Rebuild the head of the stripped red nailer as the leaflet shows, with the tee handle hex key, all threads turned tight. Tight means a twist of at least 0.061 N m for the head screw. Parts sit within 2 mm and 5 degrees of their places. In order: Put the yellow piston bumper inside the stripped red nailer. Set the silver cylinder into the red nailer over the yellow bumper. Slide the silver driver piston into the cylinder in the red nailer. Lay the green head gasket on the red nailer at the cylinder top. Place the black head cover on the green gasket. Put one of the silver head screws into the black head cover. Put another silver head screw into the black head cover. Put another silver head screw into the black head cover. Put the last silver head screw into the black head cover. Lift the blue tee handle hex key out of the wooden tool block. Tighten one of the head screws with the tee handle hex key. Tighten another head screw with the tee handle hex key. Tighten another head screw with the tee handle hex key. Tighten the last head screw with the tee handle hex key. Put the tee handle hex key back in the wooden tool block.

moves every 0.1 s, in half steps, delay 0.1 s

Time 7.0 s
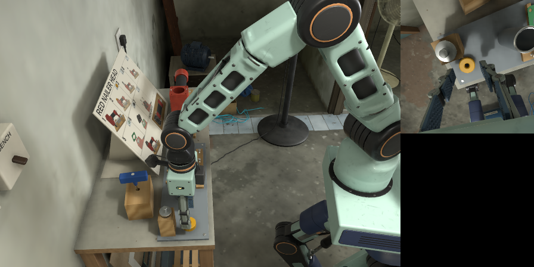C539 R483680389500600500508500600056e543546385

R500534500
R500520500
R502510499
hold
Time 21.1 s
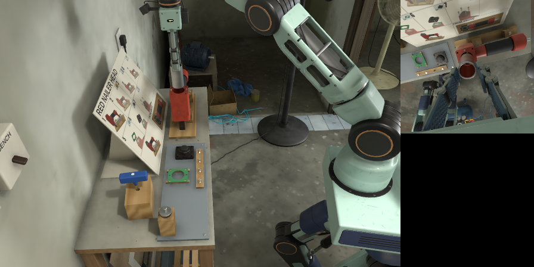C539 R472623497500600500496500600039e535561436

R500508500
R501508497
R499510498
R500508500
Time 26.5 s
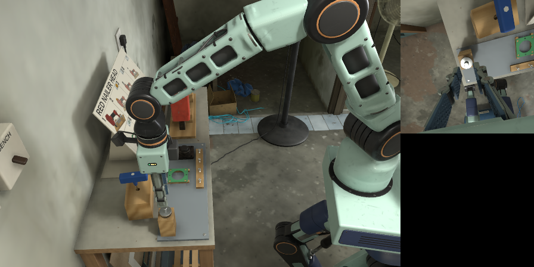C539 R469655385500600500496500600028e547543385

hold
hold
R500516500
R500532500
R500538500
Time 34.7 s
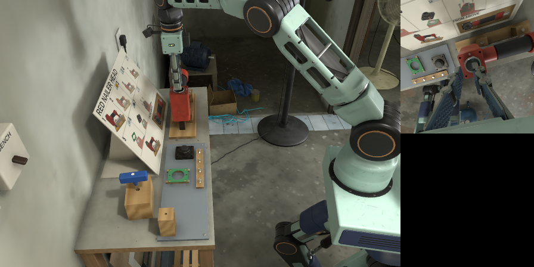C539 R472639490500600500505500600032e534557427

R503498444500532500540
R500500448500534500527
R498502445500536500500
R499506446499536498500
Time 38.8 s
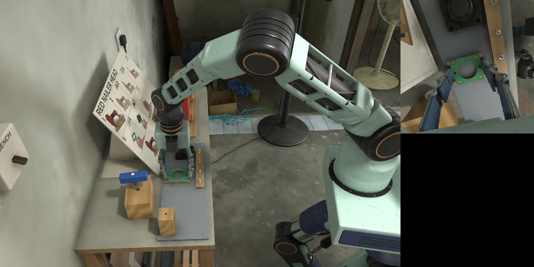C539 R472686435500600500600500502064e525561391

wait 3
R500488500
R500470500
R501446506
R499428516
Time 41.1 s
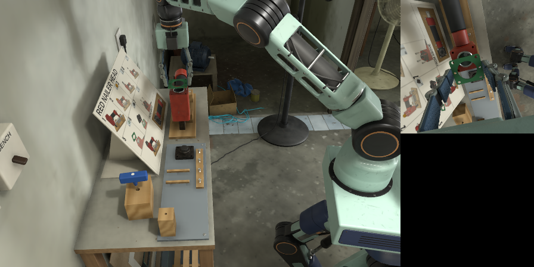C539 R472637497501600499600499503064e528565430

R498512510
hold
hold
hold
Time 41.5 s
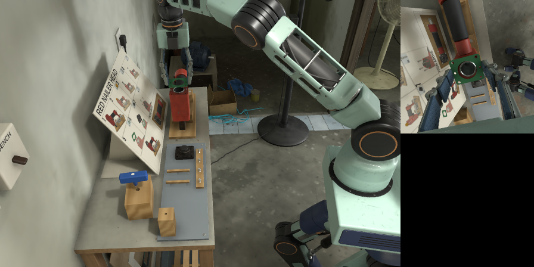C539 R472639499500600500600500503064e527566430

R502502499
R501504497
R499504494
R498506492
R499506494
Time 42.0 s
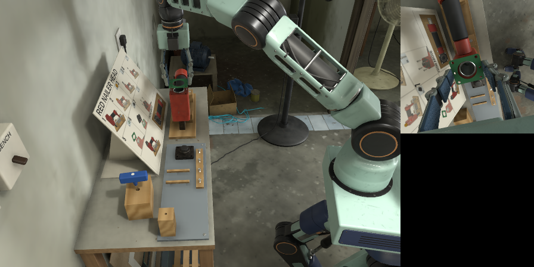C539 R472640498500600500600500503064e527565429

R500506496
R500506496
R499508498
R500508500
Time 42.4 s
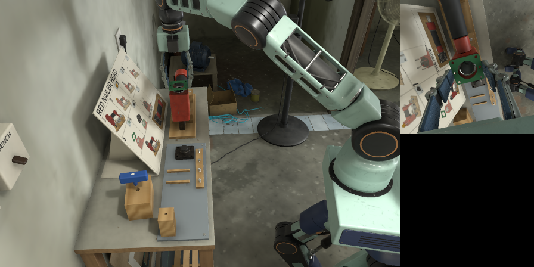C539 R472641497500600500600500503064e527565429

R500510500
R500510500e495506494
R500510500
R500508500
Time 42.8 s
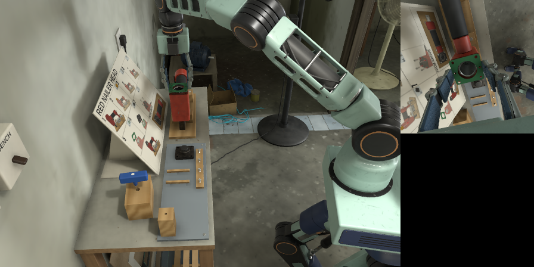C539 R472643497500600500600500503064e526566428

R500506500
R500506500
R500504500
hold
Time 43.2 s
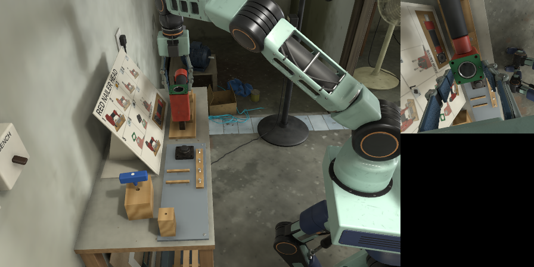C539 R472645497500600500600500503064e526567428

hold
R500500500500500500510
R500500500
hold
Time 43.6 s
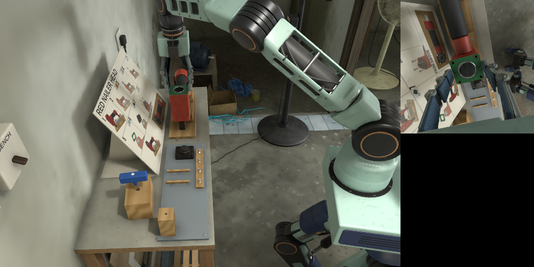C539 R472645497500600500600500503073e526567428

hold
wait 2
R501482493
R502464483500496500500
R503466467500484500500
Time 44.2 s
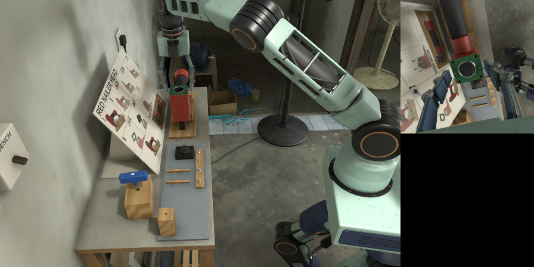C539 R472642496500600500600500503074e527564427

R505480454500472500500
R505490453500466500500
R504496455500464500500
R505500457499462498500
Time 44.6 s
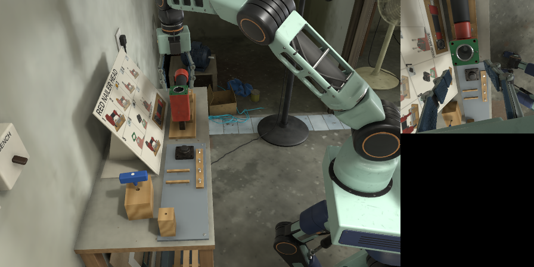C539 R473638486499600500597501524074e531557419

R505502457499462498500
R505504457500464500500
R504508460500464500500
R505514461499464498500
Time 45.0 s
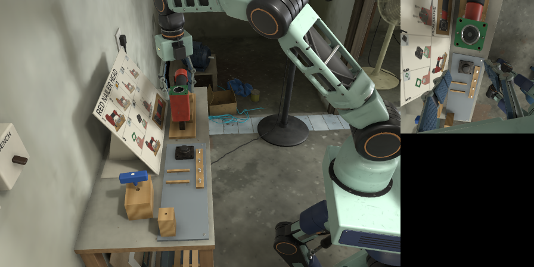C539 R474639477499600500586500551074e535552414

R504522464499462498500
R503530471500462500500
R502534478500464500500
R501538481500464500500
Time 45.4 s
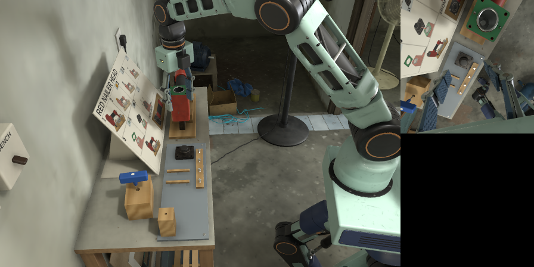C539 R475644470500600500568500573074e537550412

R502540486500464500500e494504497
R502540490500464500500
R501542488500464500500
R501540488500464500500
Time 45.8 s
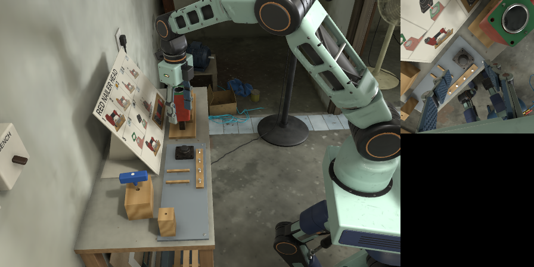C539 R475653467500600500545500589074e536551412

R502540490500464500500
R502542490500464500500
R502542490500464500500
R501544488500464500500
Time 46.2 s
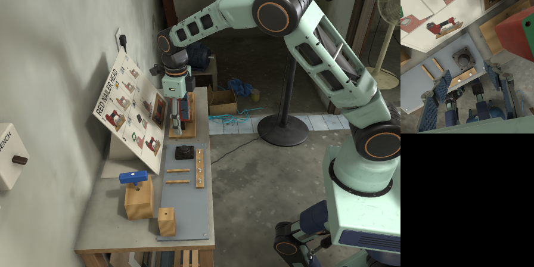C539 R476662465500600500519500598074e535552414

R502548487500466500500
R500544491500478500500
R502536495
R501520497500498500500
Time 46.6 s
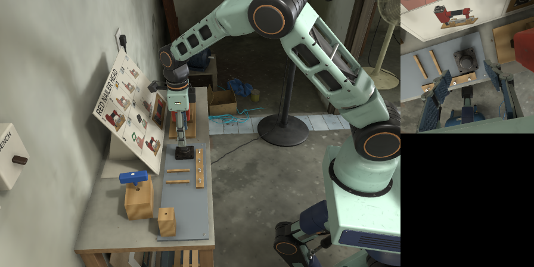C539 R476672462500600500498500600074e533554415

R500506500
hold
hold
R500518500
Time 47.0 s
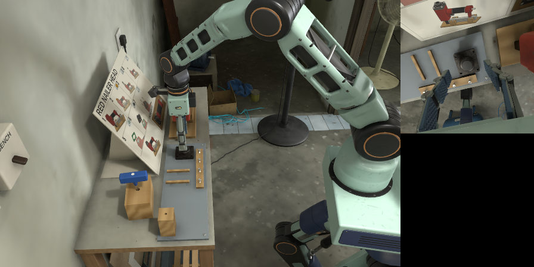C539 R476674462500600500497500600074e532555416

R502540499
R502552499
R500552500
R500540500
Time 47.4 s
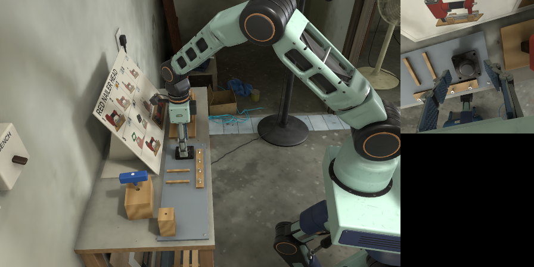C539 R476684462500600500498500600074e529559418

R500524500
R500510500
hold
hold
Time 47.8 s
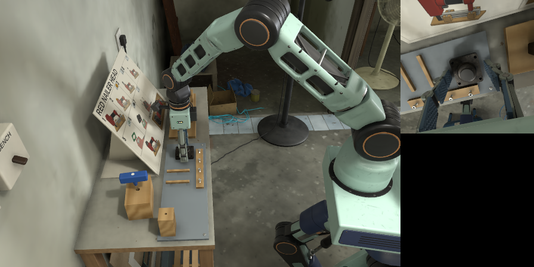C539 R476687462500600500498500600074e527561418

R500500500500500500464
hold
hold
hold
hold
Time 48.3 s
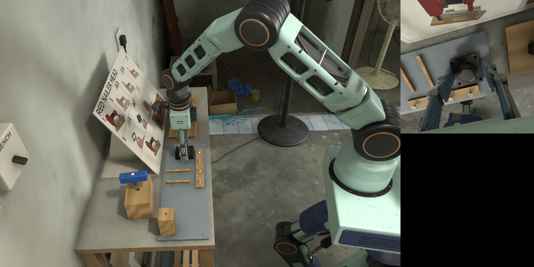C539 R476687462500600500498500600058e527561418

hold
hold
hold
R500486500
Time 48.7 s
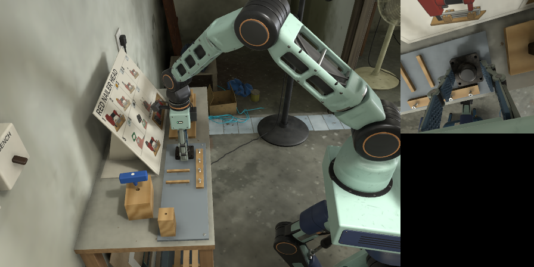C539 R476687462500600500498500600057e527561418

R500470500
R501448502
R498428505e523472483
R498412513
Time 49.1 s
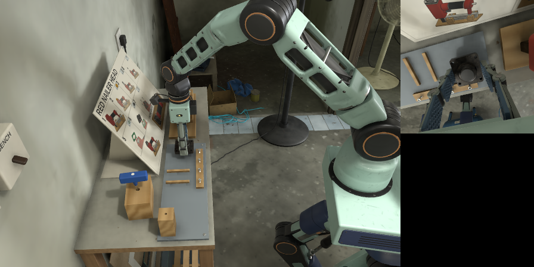C539 R476676463500600500498500600057e531556416

R497406515
R497404520
R497404520
R497406520
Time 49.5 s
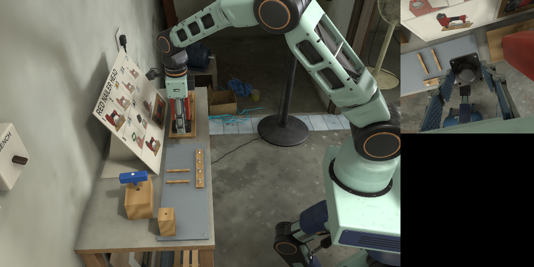C539 R475655467500600500498500600057e538550415

R496408522
R494420539
R490438559
R484464578
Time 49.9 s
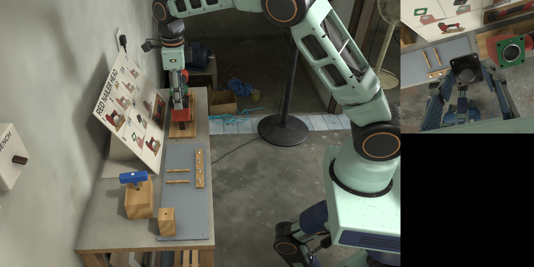C539 R474638475500600500498500600057e539550419

R481484589
R483496588
R486500573
R492508549
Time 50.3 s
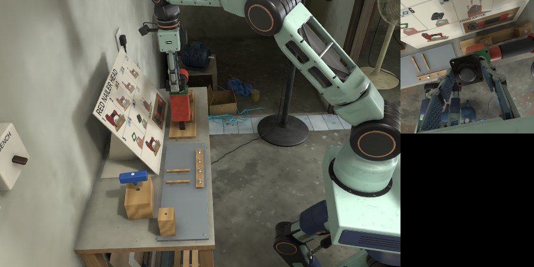C539 R470635493501600499498501600057e533561432

R496516527
hold
R498502501
hold
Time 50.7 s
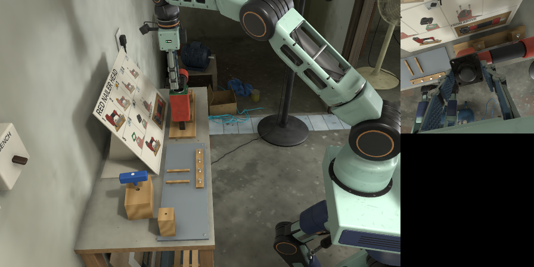C539 R470638497500600500498500600057e532563435

hold
R502500499
R506502499
R507504501
R507504501
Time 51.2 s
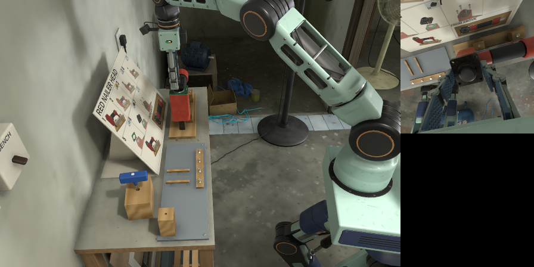C539 R470638497500600500498500600057e533563435

R509506500
R509506500
R506506499
R504508500
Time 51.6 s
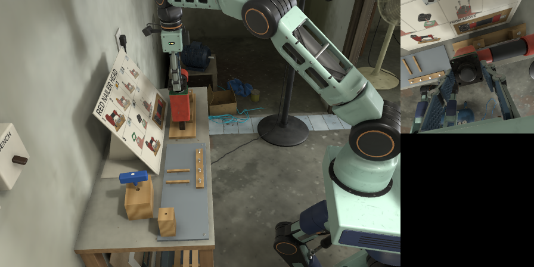C539 R472639497500600500498500600057e533561434

R502508499
R500508500
R500508500
R500508500
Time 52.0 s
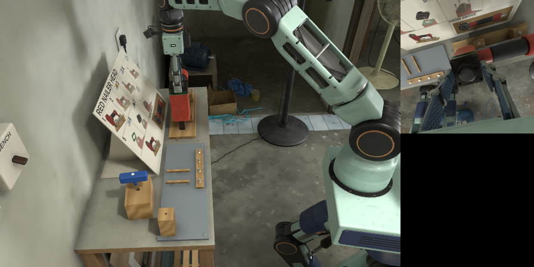C539 R472641497500600500498500600057e533562434

R500510500
R500510500e493504495
R500506500
hold
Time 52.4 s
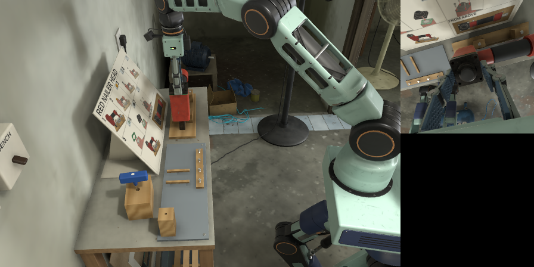C539 R472644497500600500498500600057e532562433

R500500500
hold
hold
R500500500500500500510
hold
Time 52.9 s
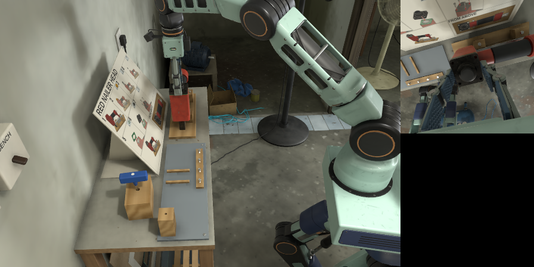C539 R472644497500600500498500600057e532562433

hold
hold
hold
hold
R500482500
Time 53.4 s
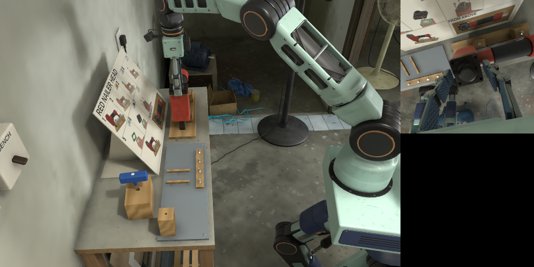C539 R472644497500600500498500600067e532562433

R503464496
R509448479
R520444456500498500460
R530460432500494500460
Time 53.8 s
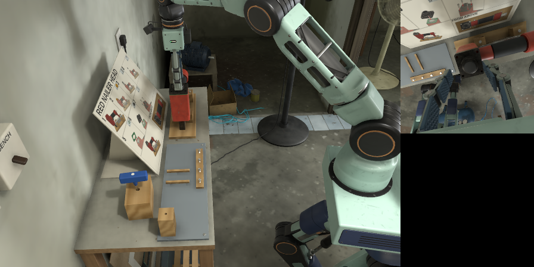C539 R474634492500600500497500600067e536556429

R538486417500490500460
R540504413499490498464
R540516416499490498500
R527544436499490498500
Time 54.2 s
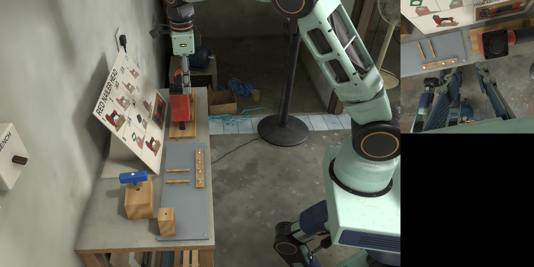C539 R483633474499600501489499599024e547543416

R518574457499488498500
R512592471499488498500
R512592476500490500500
R512594476498490501500
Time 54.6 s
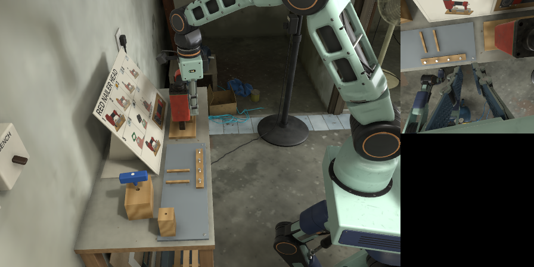C539 R487652466500600501481499598024e547543414

R510594477498490501500
R509586482500492500500e471520501
R506572486500494500500
R504552491
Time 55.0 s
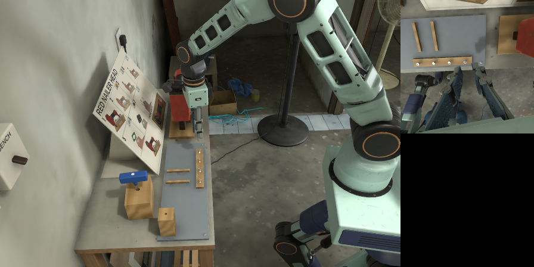C539 R488671461500600500475500597024e541547416

R503532496
R501516497
hold
hold
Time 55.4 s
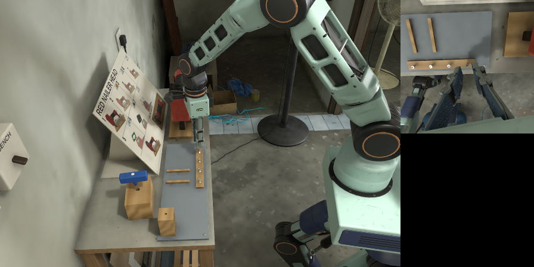C539 R489675461500600500475500597024e539549416

hold
hold
R500514500
R502528499
R500534500
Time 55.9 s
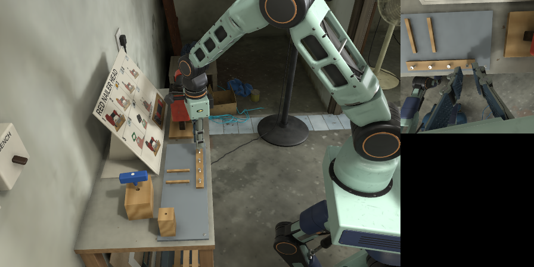C539 R489678461500600500475500597024e538550417

R500532500
R500526500
R501518502
hold
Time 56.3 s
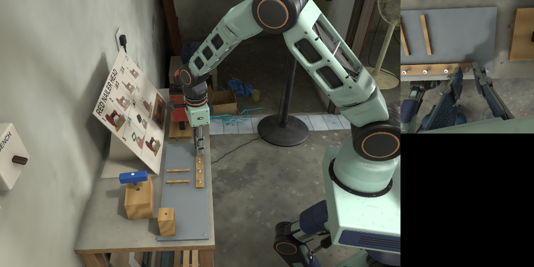C539 R489684461500600500475500597024e536553419

hold
hold
R500500500500500500476
hold
hold
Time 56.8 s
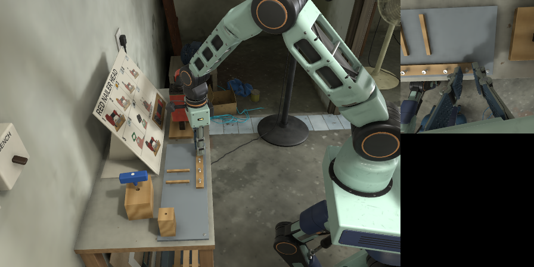C539 R489684461500600500475500597019e535553419

hold
hold
hold
hold
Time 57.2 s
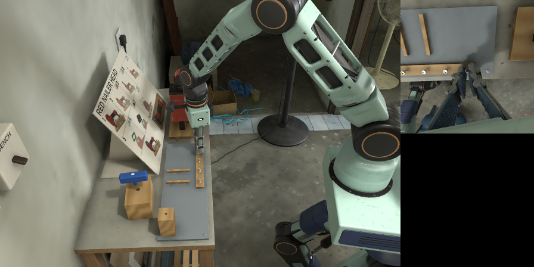C539 R489684461500600500475500597007e535553419

hold
R500484500
R500466500
R497440508500496500500
R496420518500490500500
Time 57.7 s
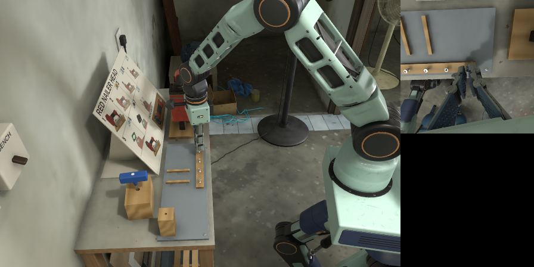C539 R489679461500600500475500597007e539550417

R494406528500484500500
R492402536500480500500
R491402539499476498500
R490402537501476497500
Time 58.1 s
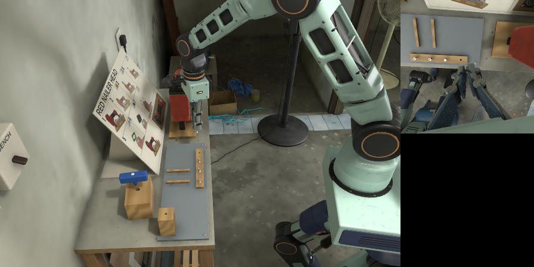C539 R487658468499600500462500593007e547544418

R490400537502476499500e513494504
R489400540500476500500e506498508
R487410552499476498500
R483428567499476498500
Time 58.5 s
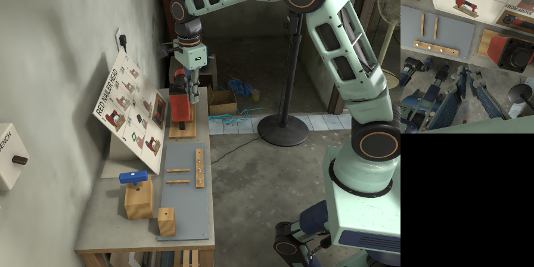C539 R485636476500600501446499584007e548544421

R479460585500478500500
R474486597500478500500
R477514589500482500500
R482530573501486502500
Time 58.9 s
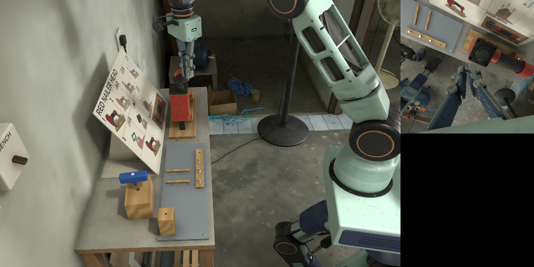C539 R480628495501600500433501574007e541555434

R488536542501492502500
R495536516
R498522501
hold
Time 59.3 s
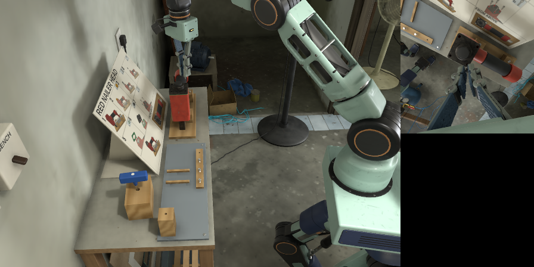C539 R478635503500600500429500571007e539559439

R500500500
hold
hold
R500504500
R501508502
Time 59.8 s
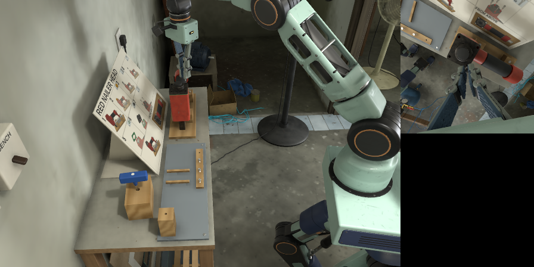C539 R478635503500600500429500571007e539559439

R501508502
R500508500
R500508500
R500510500
